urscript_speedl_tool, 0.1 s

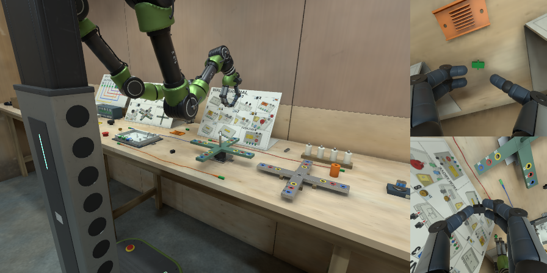R 125 199 1107, 0 100 -1, -87 0 -49, 15, tips 0 -17 145, 12 15 146, -12 17 147. L -109 365 1353, -1 100 2, -50 -2 87, 36, tips 0 27 129, 12 -26 130, -12 -26 130. Base. Camera 412, 0 32 95, 100 0 0

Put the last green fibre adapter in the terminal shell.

speedl(in_tool([0.000, 0.000, 0.000, 0.00, 0.00, 0.00]), a=5) # right
rq_move(254) # right
set_thumb([0.000, 0.000, 0.000]) # right
set_index([0.000, 0.000, 0.000]) # right
set_middle([0.000, 0.000, 0.000]) # right
speedl(in_tool([0.002, 0.000, 0.015, -0.03, 0.01, -0.15]), a=5) # left
rq_move(184) # left
set_thumb([0.000, 0.000, 0.000]) # left
set_index([0.000, 0.000, 0.000]) # left
set_middle([0.000, 0.000, 0.000]) # left
set_base([0.000, 0.000, 0.00])
